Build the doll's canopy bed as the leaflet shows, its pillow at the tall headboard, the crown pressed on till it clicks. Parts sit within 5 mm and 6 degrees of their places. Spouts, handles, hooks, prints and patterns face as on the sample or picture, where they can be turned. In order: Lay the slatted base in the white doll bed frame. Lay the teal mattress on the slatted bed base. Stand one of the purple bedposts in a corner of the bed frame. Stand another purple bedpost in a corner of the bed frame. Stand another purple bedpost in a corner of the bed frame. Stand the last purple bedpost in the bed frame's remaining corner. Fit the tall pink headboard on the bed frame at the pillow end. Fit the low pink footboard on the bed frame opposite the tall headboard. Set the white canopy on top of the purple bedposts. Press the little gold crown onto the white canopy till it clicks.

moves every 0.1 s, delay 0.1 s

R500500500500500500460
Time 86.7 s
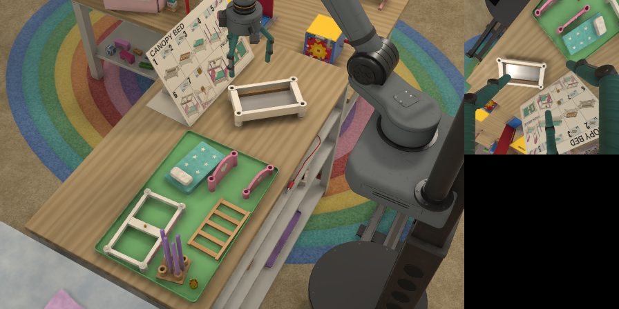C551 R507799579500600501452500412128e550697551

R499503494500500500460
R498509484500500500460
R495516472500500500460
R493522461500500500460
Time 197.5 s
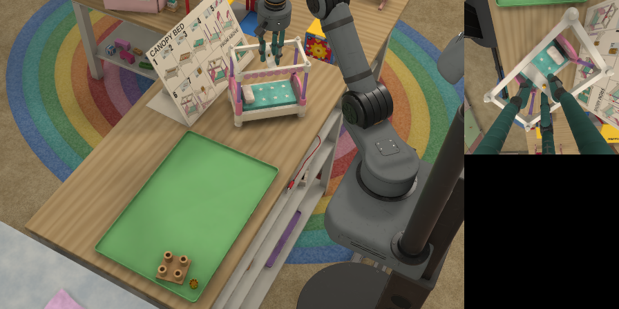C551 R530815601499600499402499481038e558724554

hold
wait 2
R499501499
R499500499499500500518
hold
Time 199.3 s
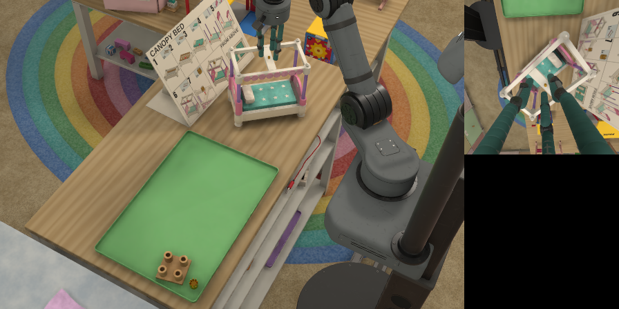C551 R526803591499600500402499480038e558714542

R483509449
R485512450499499500500
R484514450
R483515450
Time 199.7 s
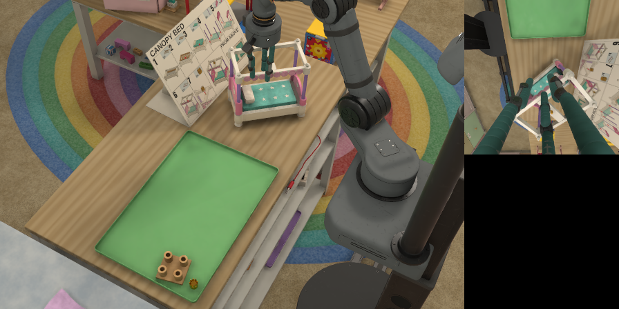C551 R519807569500600500402500479038e557709530

R484516450
R484516450500499500500
R484516451
R484517450
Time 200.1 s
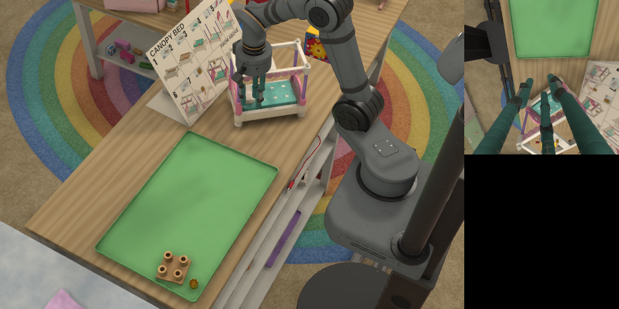C551 R510815544500600500402500478038e552707520

R484517451499499500500
R484517451
R484517451
R484517451500499500500
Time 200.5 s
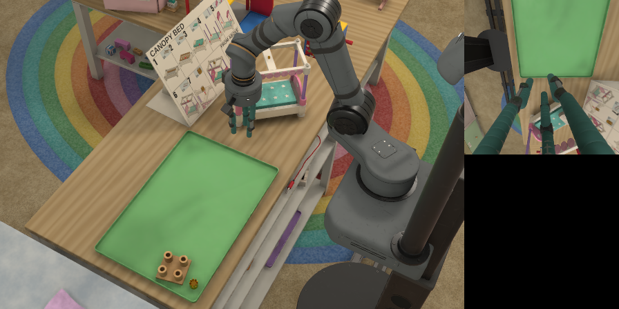C551 R504822526500600500403500477038e543708510

R484516451
R484517451
R484517451
R484517451500499500500
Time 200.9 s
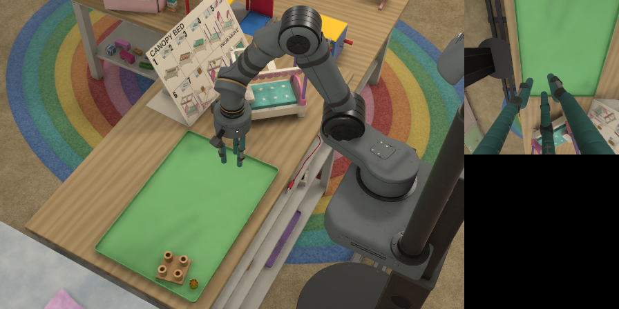C551 R497829504500600500403500476038e532710499

R484516451
R484516450
R484517451499499500500
R483517451
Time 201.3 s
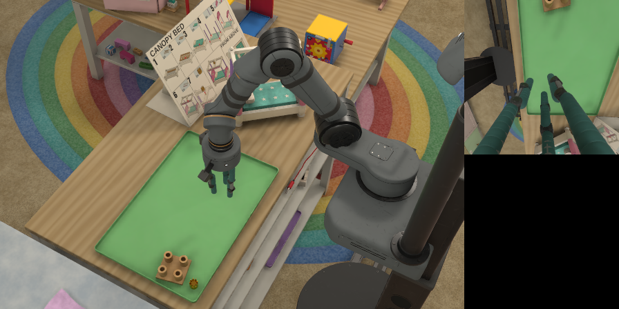C551 R490837483500600500403500476038e520715485

R484517451
R484517451500499501500
R484517451e484519466
R484517451
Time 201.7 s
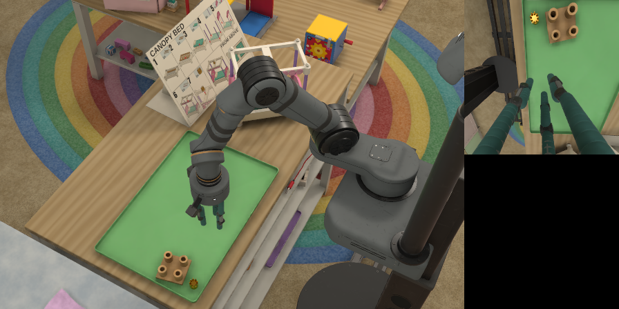C551 R482844462501600500403501474038e512722469

R484517452499499500500
R484516452
R484515453
R488512464500499501500
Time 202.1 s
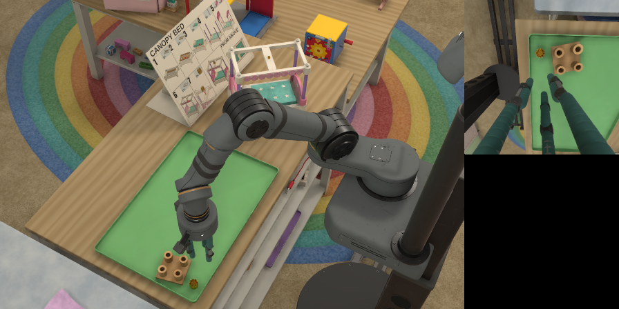C551 R475852440501600500404501473038e505732454

R492509475
R495505488
R498501497
hold
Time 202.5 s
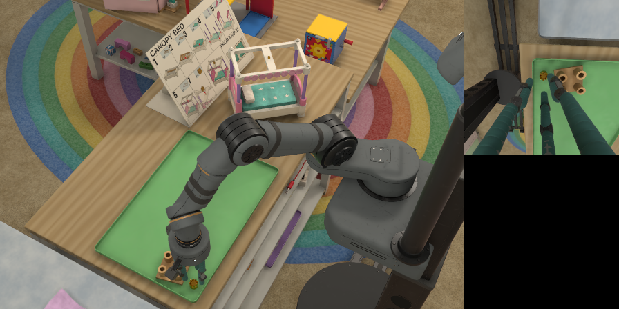C551 R472855431501600501404501473038e504735448

hold
hold
hold
R498507500
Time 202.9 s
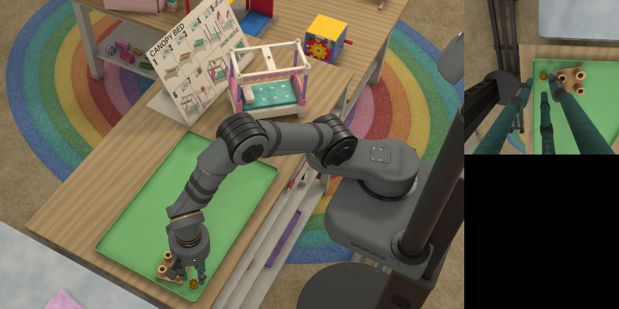C551 R472855431500600500404500473038e504735449

R497514500499500501500
R497518500
R498518500
R499516500
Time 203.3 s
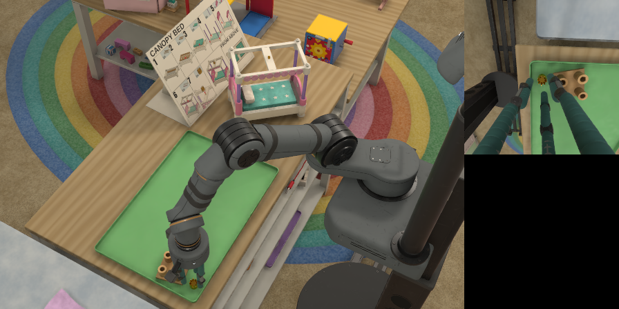C551 R471862431500600499404500473038e501740448

R499514499
R500508500
hold
hold
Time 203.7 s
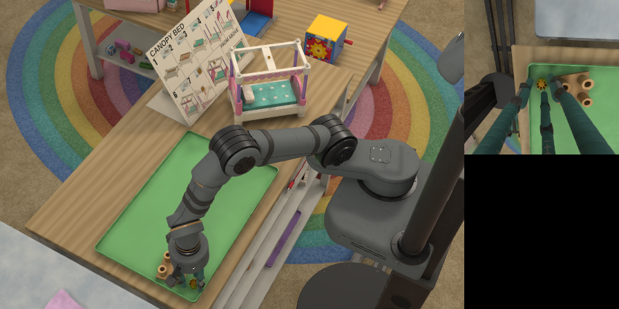C551 R471865431500600499404500473038e500743447

R500500500500500501472
hold
hold
hold
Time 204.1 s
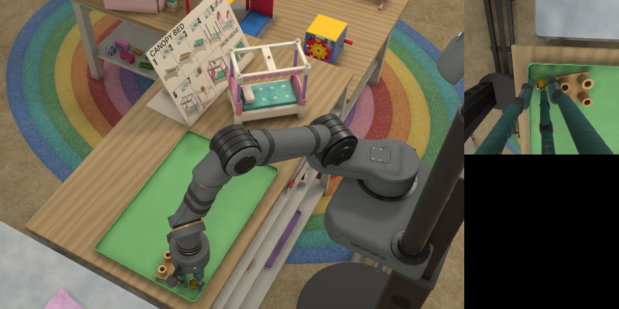C551 R471865431499600499404499473023e500743447

hold
hold
hold
hold
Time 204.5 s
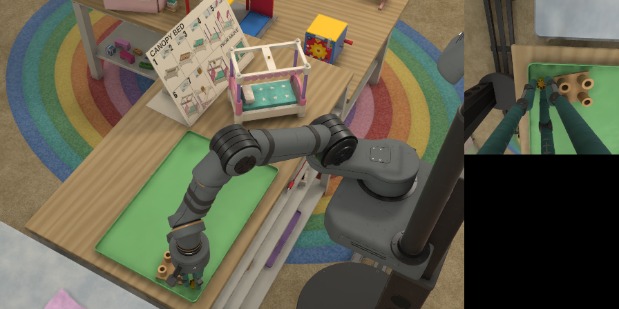C551 R471865431499600499404499473021e500743447

hold
hold
R500490501
R501479504
R506471516500501499500
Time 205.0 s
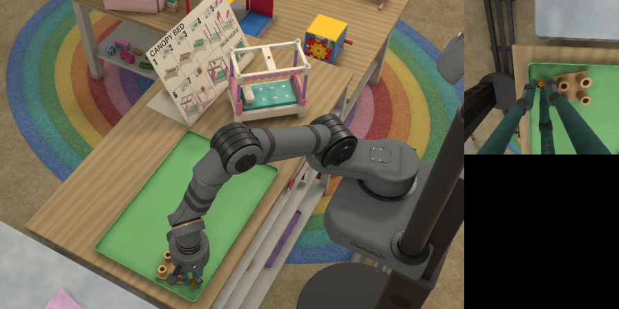C551 R471861432499600499404498473021e502739448

R510469530
R513470541
R515474545
R516478547501501499500
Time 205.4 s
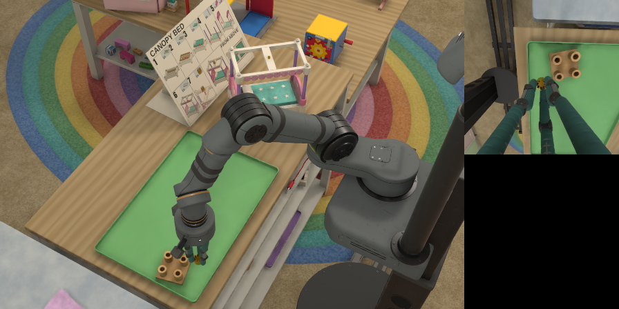C551 R476848448499600499404498473021e508727462

R515480547
R515480547
R515481548500501499500
R516481548
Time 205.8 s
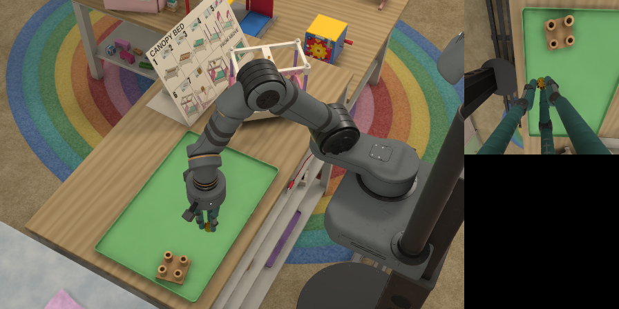C551 R483840468499600499403499475021e516718477

R516481548
R515481548
R515481548501501499500
R516481547
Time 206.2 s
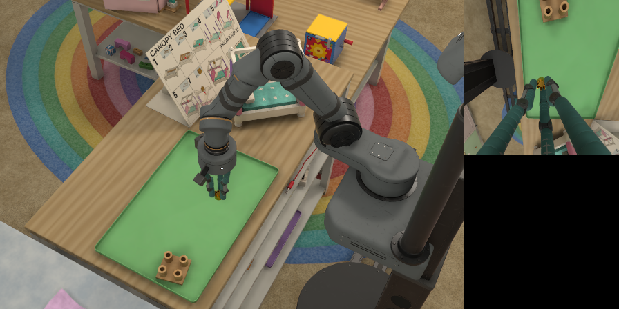C551 R491830492500600499403499476021e527711492

R516481548
R516481548500501500500
R515481548
R515481547
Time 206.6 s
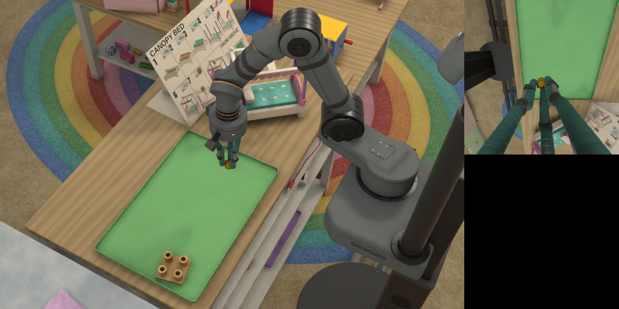C551 R497823510499600499403499477021e539707503

R515481548501501499500
R515482548
R515481548
R515481548
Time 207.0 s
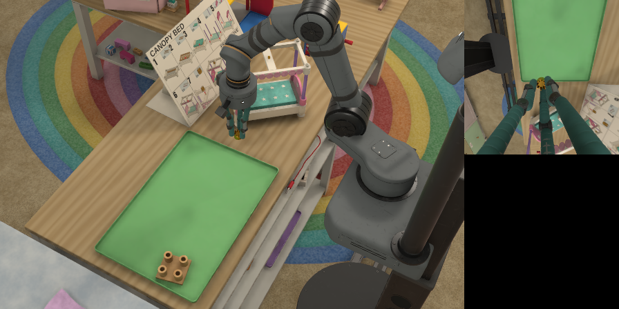C551 R504814530500600499403499478021e548706512

R515481548500501500500
R515482548
R515482548
R515483548501501499500
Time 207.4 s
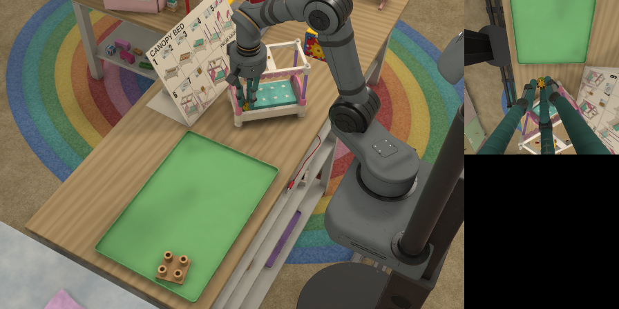C551 R511806551500600499402499478021e554706521

R516485549
R516489550501501500500
R516491551
R516495551
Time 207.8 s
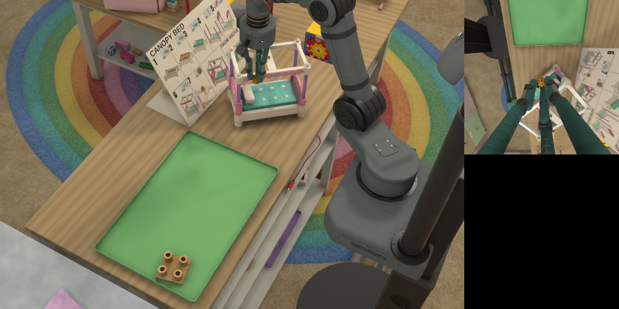C551 R518800573500600499402500480021e556710532

R516499551501501500500
R516504550
R514509547
R511510537
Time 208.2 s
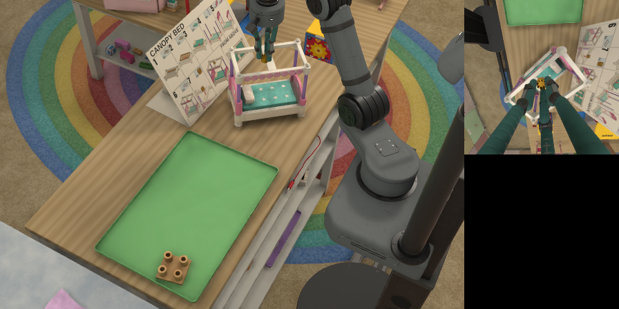C551 R526802594500600499402500481021e557718546

R508509525501501500500
R504505512
hold
hold
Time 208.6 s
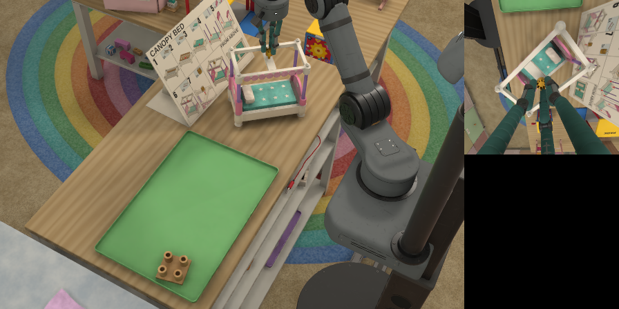C551 R528804601501600500402500482021e557722551

hold
R499505499500500501500
R500510499
R500512500500500501500
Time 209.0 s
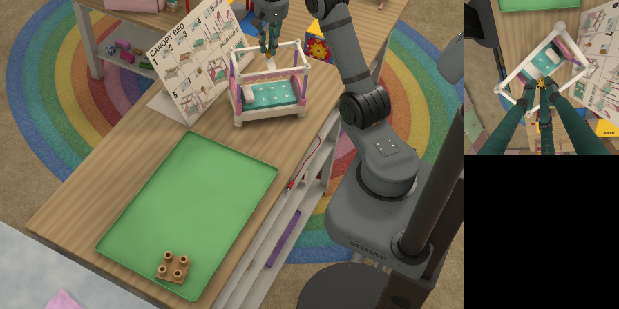C551 R528806601500600500402500482021e557721551

R500511500
R500511500
R500511500e502504503
R500512500e502504503
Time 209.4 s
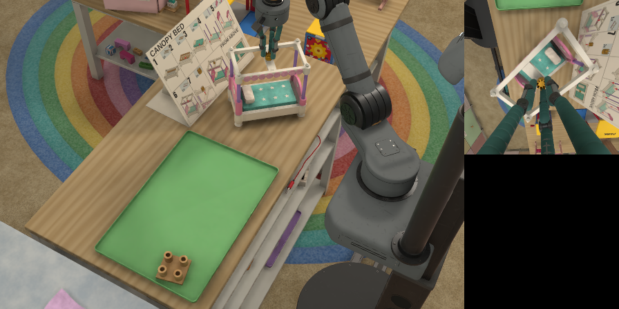C551 R528809601499600501402499482021e558722552

Re500503502
hold
hold
R499508500
R499504500
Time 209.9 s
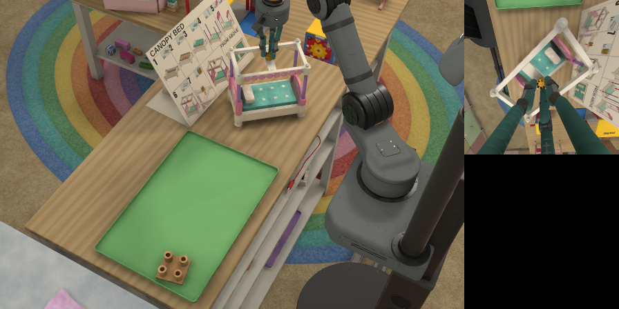C551 R528809601499600501402499482021e558722552

R500500500
R500496500
hold
hold
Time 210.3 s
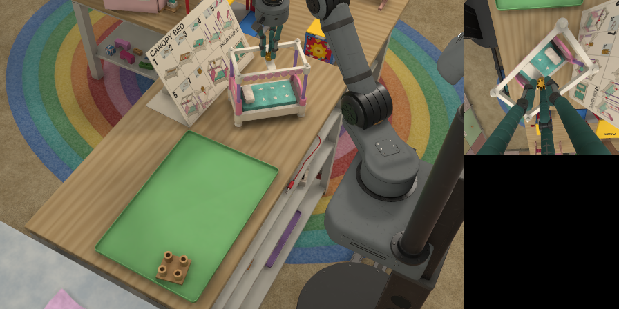C551 R528808601499600500402499482021e558722551

hold
R499502500
R500504500500500500514
R500504499
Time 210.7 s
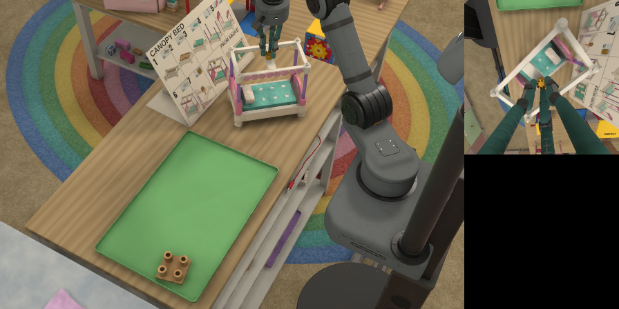C551 R528809601499600500402499482022e558722552

hold
hold
R500500501
R500492501
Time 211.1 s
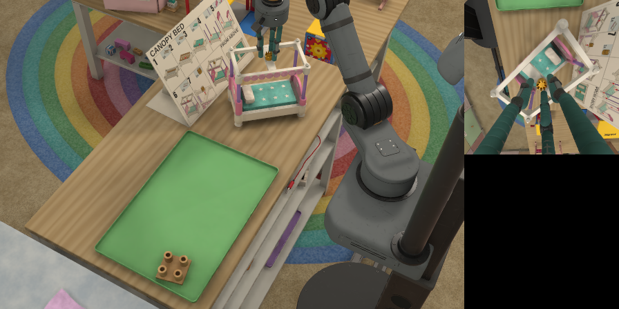C551 R528809601499600500402499482036e558722552

R501483499500500500514
R502472497
R504464493
R507463487
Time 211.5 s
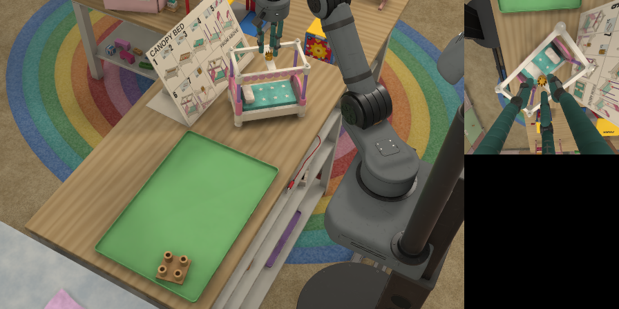C551 R528800600499600500402499482043e559719549

R510468482
R510477483
R507486487499500499500
R503494493
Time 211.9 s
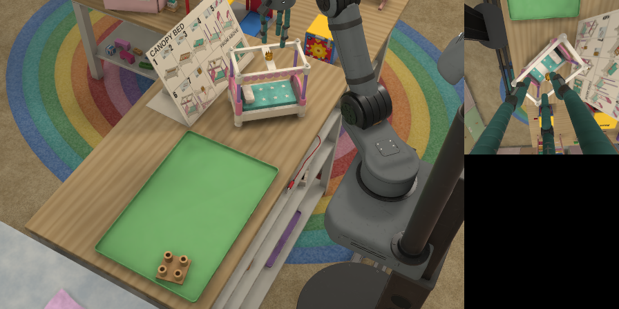C551 R532788593499600501402499482050e563713542

hold
hold
hold
hold
